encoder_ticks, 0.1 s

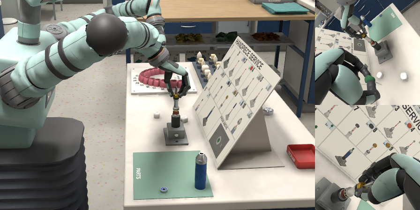R joints 128 58 -100 117 -125 82 -111, 496 -80 148, 0 -1 -100, 100 -4 0, 10, tips 13 27 105, 20 49 105, 5 51 105. L joints 85 71 -47 113 132 -83 18, 455 130 185, 0 0 -100, -34 94 -1, 3, tips 15 -27 90, 16 -48 92, 5 -38 54. Torso joints 208. Base. Camera 367 -1280 642, 6 91 -40, 100 -6 0
3504,2703,911,3383,622,2980,786,10,13,27,105,20,49,105,5,51,105,3017,2859,1518,3338,3544,1098,2253,3,15,-27,90,16,-48,92,5,-38,54,208,0,0,2048

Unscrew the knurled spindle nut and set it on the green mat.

3431,2794,960,3384,737,2762,482,0,11,43,100,19,44,103,5,46,102,3017,2858,1517,3335,3544,1098,2252,0,16,-31,88,16,-44,89,5,-37,54,209,0,0,2048
